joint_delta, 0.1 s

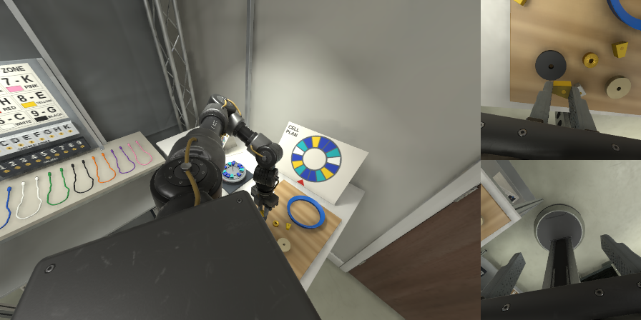R joints 116 11 -89 143 -72 20 -134, 304 -88 332, 0 0 -100, 0 -100 0, 110. L joints 84 70 -116 128 -61 -17 -20, 324 390 91, 0 -10 -100, 29 -95 9, 24. Torso joints 856. Base. Head 67 41. Camera 83 78 720, 29 69 -66, 92 -39 0

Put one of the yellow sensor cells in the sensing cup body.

R500501500500500500500500 L510604515431502573290493 B500500500
